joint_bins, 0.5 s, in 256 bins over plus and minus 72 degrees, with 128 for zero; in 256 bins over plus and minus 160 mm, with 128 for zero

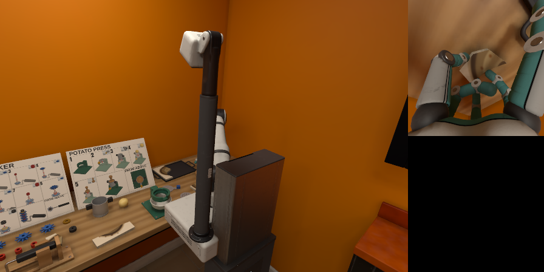R joints 35 53 67 0 60 -23, 618 -386 36, 0 0 -100, 98 -20 0, 47, tips 0 -34 149, 112 -37 129, 17 23 147, -18 27 147, 20 7 93. Torso joints 671. Base. Camera -554 590 767, 74 -59 -34, -61 -79 5

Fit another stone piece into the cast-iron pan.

124 98 158 128 114 145 52 128 131 125 128 128 128 128 128 128 128 128 128 128 128 128 128 128 128 128
